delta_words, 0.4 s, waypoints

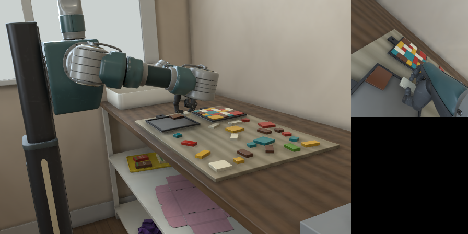R 22 347 1366, 0 100 0, 92 0 39, 11, tips 18 29 107, 17 64 108, 6 45 63, -10 43 56, -22 42 51. Base. Camera 400, -2 25 97, 100 7 0

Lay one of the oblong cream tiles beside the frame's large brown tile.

R left 9 down 8 away 25 tipaway 1 ccw 2 close 11t500508496i501491496m500499500r500500500l500500500 B500500500
